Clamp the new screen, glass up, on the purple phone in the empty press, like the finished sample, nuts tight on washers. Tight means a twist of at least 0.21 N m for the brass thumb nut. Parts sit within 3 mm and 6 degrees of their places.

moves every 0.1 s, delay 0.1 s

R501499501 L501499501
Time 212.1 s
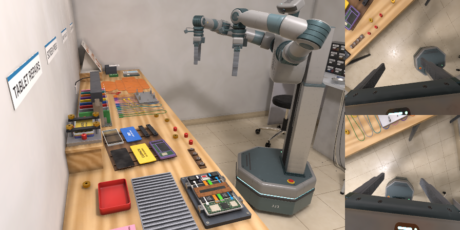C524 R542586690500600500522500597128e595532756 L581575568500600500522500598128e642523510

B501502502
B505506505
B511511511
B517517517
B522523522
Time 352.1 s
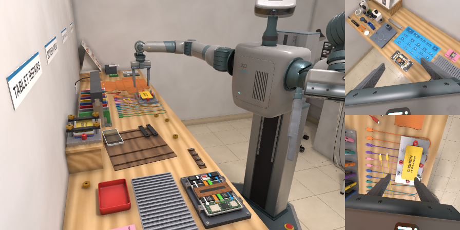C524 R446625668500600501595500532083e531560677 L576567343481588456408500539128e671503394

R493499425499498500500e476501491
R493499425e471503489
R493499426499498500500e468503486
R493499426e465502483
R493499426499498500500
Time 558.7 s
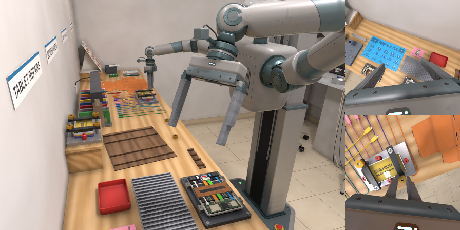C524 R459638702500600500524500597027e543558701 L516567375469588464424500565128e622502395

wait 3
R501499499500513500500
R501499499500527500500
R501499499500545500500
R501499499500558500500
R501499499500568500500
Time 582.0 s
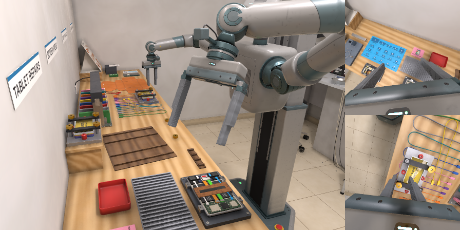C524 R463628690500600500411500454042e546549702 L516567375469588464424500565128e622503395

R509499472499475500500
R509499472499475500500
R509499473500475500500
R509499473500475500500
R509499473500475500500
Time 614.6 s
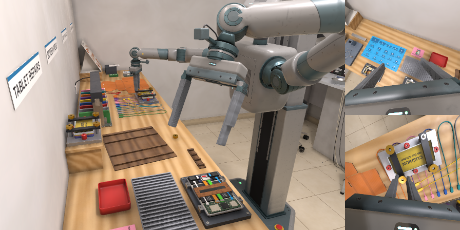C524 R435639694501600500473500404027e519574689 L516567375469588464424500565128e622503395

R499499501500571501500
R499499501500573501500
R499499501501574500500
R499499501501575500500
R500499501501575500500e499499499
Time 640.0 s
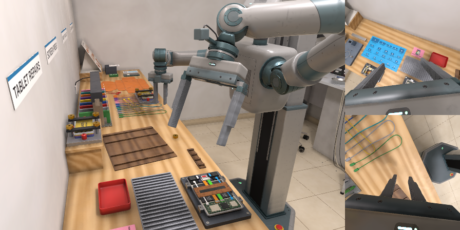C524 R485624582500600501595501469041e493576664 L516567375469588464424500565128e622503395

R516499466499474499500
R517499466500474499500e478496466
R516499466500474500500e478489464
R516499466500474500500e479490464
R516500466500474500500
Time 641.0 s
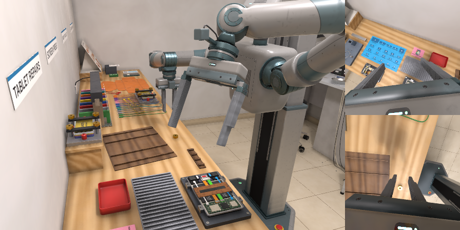C524 R497624555499600500592500539041e477572635 L516567375469588464424500565128e622503395

R516504467500474500500e488489460
R516507468500474500500e490496460
R515511470499474500500e493505464
R513516473499475500500e495509468
R511521478499477500500e497513475
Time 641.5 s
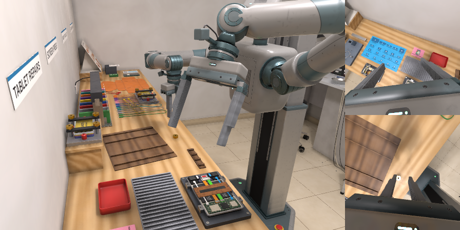C524 R503626542500600501575500567041e473570619 L516567375469588464424500565128e622503395

R508523483500480500500e499518479
R506524489500483500500e500519488
R504524494500486500500e501518494
R502521497499490500500
R502518499499493500500
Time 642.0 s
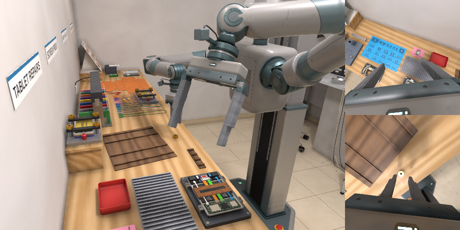C524 R506636534500600501551499586041e472576611 L516567375469588464424500565128e622503395

R501511500
R501506501500498500500
hold
R500501501
hold
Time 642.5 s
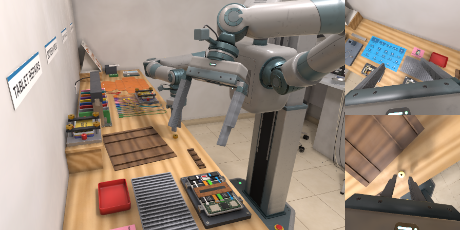C524 R507640534500600500545500589041e473579611 L516567375469588464424500565128e622503395

hold
hold
R500503501
R499509500
R497516500
R497521499
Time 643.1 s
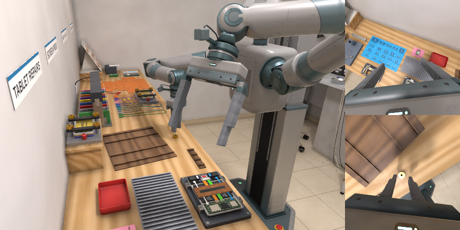C524 R506642534500600500545500589041e473580611 L516567375469588464424500565128e622503395

R497522499
R499520500499501500500
R500515500
R501510501
hold
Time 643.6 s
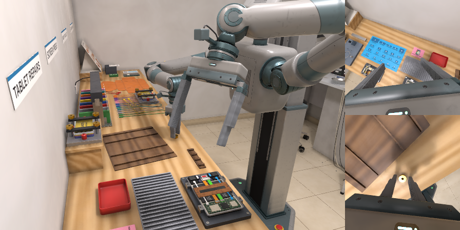C524 R505650533500600500546500589041e474585612 L516567375469588464424500565128e622503395

R500502501
hold
R500500501500500500478
R501499501
R501499501
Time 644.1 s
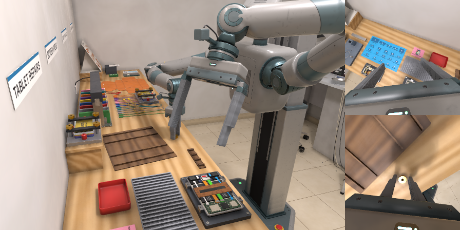C524 R505651533500600500546500589041e474586612 L516567375469588464424500565128e622503395

hold
R501498501
R501492501
R500484501500499500490
R499469504
R498457509500498500500
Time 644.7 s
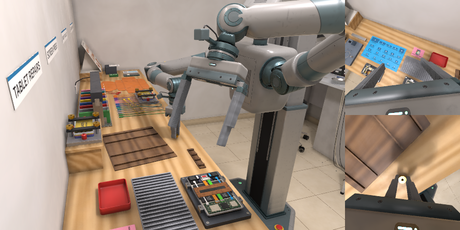C524 R505649533500600500546500589026e474585612 L516567375469588464424500565128e622503395

R496449521500498500500
R493447535500497500500
R489454550500497500500
R486464561500496500500e515473567
R484477568e523481576
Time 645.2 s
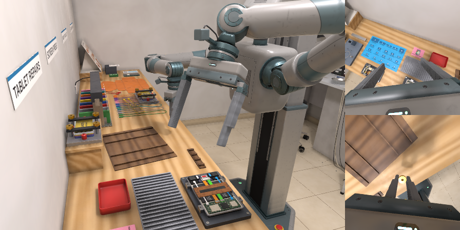C524 R503632542500600500543500590026e474573621 L516567374469588464424500565128e622503395

R483486572501496500500e530487582
R483493573501496500500e537492582
R482496574501496500500e543494579
R482498574500496500500e550494578
R483499574500496500500
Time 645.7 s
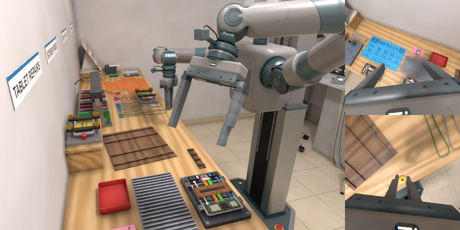C524 R496625569500600500538500593026e485567653 L516567375469588464424500565128e622503395

R483500574
R483500574501497500500
R482499574501497500500
R482499574501496501500
R482499574501496501500
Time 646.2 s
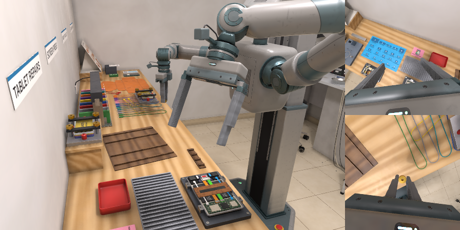C524 R488626598501600499534501594026e508565681 L516567375469588464424500565128e622503395

R483499574501496501500
R483499574501496500500
R483499574501496500500
R483499574501496500500
R482499574500496501500
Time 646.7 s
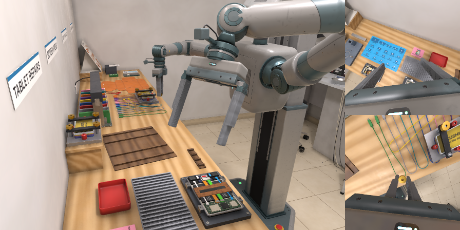C524 R480626627501600500528500596026e530562696 L516567375469588464424500565128e622503395

R482499574500496501500
R483499574501496501500
R483499571501497501500e523497509
R484500567501497501500e518499507
R486504559501497501500e511501504
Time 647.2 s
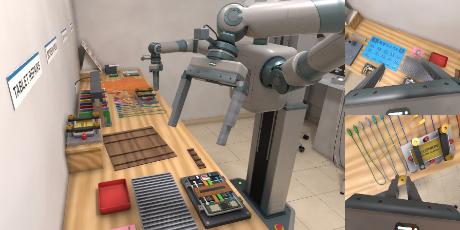C524 R473626656501600499523501597026e544559702 L516567375469588464424500565128e622503395

R489509551
R492515537501498500500
R495520525
R497519513
R499516506
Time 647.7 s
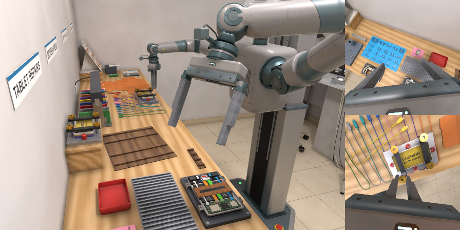C524 R468630675501600500520500598026e548559703 L516567375469588464424500565128e622503395

R500510502500499501500
hold
hold
hold
hold
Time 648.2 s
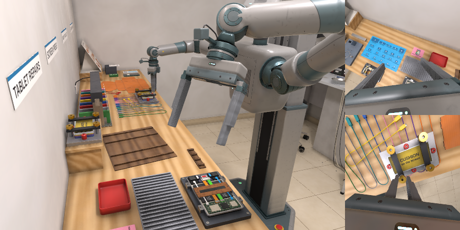C524 R467635676500600500519500598026e548559703 L516567375469588464424500565128e622503395

hold
hold
R501498499
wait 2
R501500499
R501502498
R502504498
R501506499
R501506499
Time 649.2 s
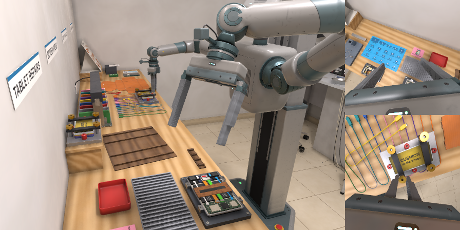C524 R467635676500600500519500598026e548559703 L516567375469588464424500565128e622503395

R501506500
R501505500
hold
hold
hold
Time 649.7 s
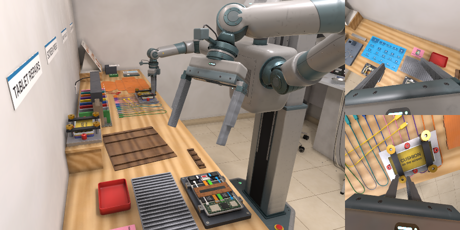C524 R467638676500600500519500598026e547559703 L516567375469588464424500565128e622503395

R502500500500512500500
R502500500500526499500
R501500500500543499500
R501500500500556499500
R501500500501565500500
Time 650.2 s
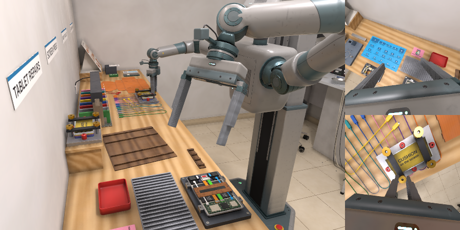C524 R467638676500600500540500592026e547559703 L516567375469588464424500565128e622503395

R501500500501569500500
R501500500501570500500
R501500499500571500500
R501500499500571500500
R501500499500571500500e498503500
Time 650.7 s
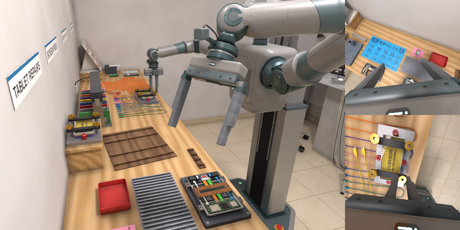C524 R467638676500600500594500534026e547559703 L516567375469588464424500565128e622503395

R501500499500571500500
R501500499500572500500
R501500499500572500500
R500500500500571500500
R500500500500571500500
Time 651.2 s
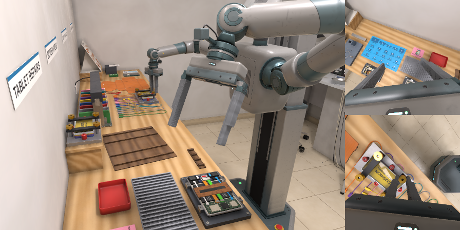C524 R467638676500600500575500434026e547559703 L516567375469588464424500565128e622504395

R500500500500571500500
R500500500500571500500
R500500500500571501500
R500500500501572501500e500503500 Le499500499
R500500500501572500500
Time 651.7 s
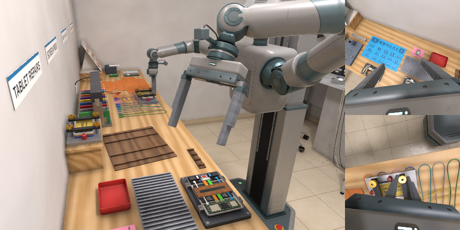C524 R467638676501600500488500401026e547559703 L516567375469588464424500565128e622504396

R500500500501571500500
R500500500500571500500
R500500500501571500500
R500500501501571500500
R501500501501571500500
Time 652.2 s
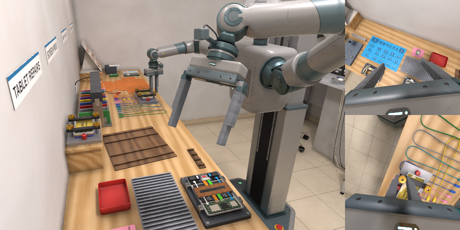C524 R467638675500600500411500454026e547559703 L516567375469588464424500565128e622504395

R501500501500571500500
R501500501500572500500
R501500501500570500500
R501500500500562500500
R501500500500551500510
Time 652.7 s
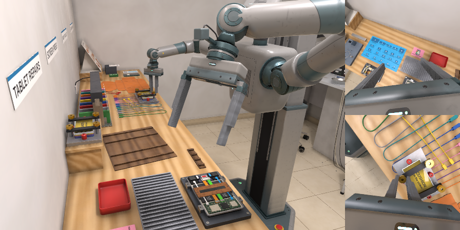C524 R467638675500600500408500538026e547559703 L516567375469588464424500565128e622504395

R501500500500534500500
R501500500500520500500
hold
hold
hold
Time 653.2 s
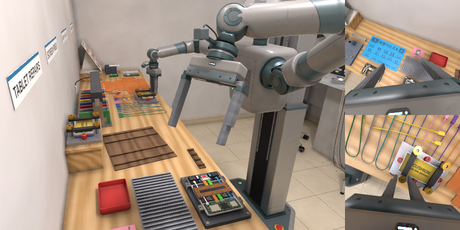C524 R467638676500600500443500582036e547559703 L516567375469588464424500565128e622504395

hold
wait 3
R501499500500488500500
R501499500500473500500
R501499500500455500500
R501499500500441500500
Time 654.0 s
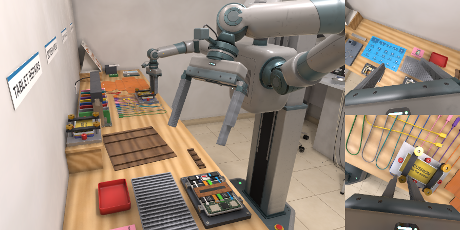C524 R467638676500600500435500576036e547559703 L516567375469588464424500565128e622504395

R501499500500432500500
R501499500500428500500
R501499500500426500500
R500499500500426500500
R500499500500425500500
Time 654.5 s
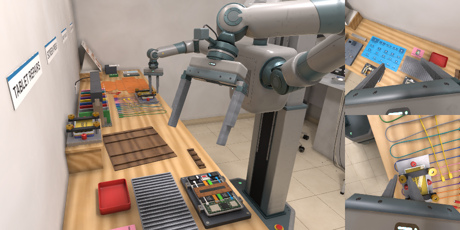C524 R467638676501600500400501499036e547558703 L516567375469588464424500565128e622504395

R501499500500425501500
R501499500500425501500
R501499500500426500500
R501498500500426500500e499503501
R501499499500426500500
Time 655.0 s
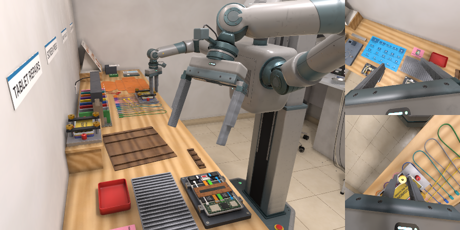C524 R467638676500600500448500414036e547558703 L516567375469588464424500565128e622504395

R501499499499425500500
R501499500500425500500
R501499500500425500500
R501499500500425500500
R501499500500425500500
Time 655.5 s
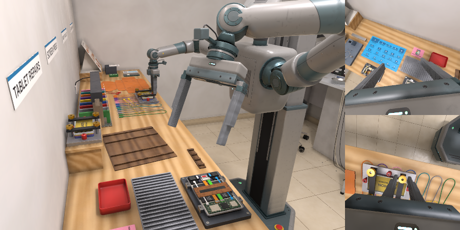C524 R467638676500600500536500407036e547558703 L516567375469588464424500565128e622504395

R501499500500426500500
R501499500500426500500
R501499500500426500500
R501499500500425500500
R501499500500425500500e498504500 Le499500499
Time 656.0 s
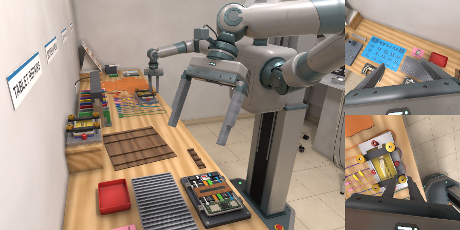C524 R467638676500600500600500492036e547558703 L516567375469588464424500565128e622504395

R501498500500425500500
R500498500500425500500
R501499500500425500500
R501499500500427500500
R501499499500436500500
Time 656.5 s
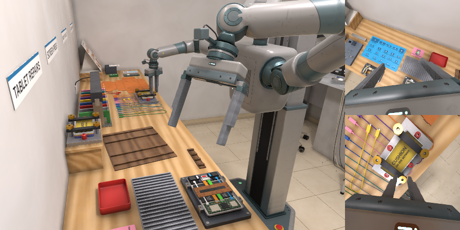C524 R467638676500600500559500580036e547558703 L516567375469588464424500565128e622504395

R501499500500447500484
R501499500500464500500
R500499500500479500500
hold
hold
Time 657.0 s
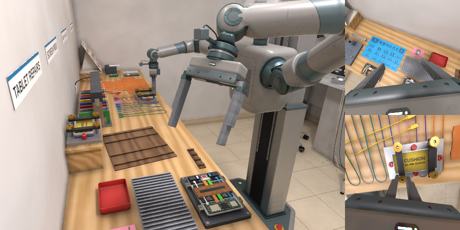C524 R467638676500600500498500600027e547558703 L516567375469588464424500565128e622504395

R500499500500499500492
hold
hold
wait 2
R501499500500513500500
R501499500501527500500
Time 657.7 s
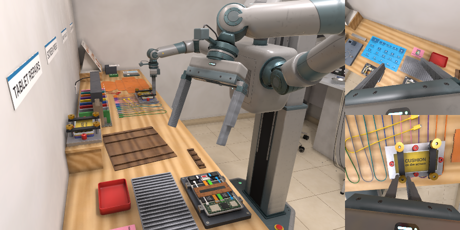C524 R467638676500600500493500600026e547558703 L516567375469588464424500565128e622504395

R501499500501545500500
R501499500500559500500
R501499500500568501500
R501499500500572501500
R501499500500574500500
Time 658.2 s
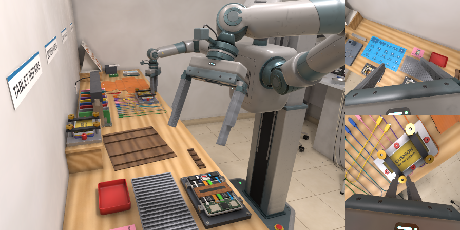C524 R467638676500600500557500582026e547558703 L516567375469588464424500565128e622504395

R501499500500575500500e499503501
R500499500500575500500
R500499500500575500500
R500499500500574500500
R500499500500574500500
